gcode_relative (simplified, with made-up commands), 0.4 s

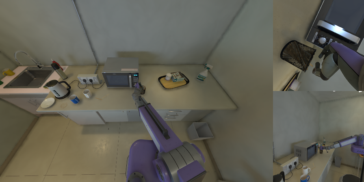R 729 161 103, 65 -69 -32, 73 69 -1, 3, tips 18 32 104, 18 64 105, 6 36 86, -9 31 78, -18 31 69. Base. Camera 32 177 879, 62 5 -78, 8 -100 0

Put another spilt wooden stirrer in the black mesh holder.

G91 G1 X-34.3 Y75.8 Z9.5 A8.9 B11.9 C0.1 S3.3
M100 (little) -0.2 0.6 1.0
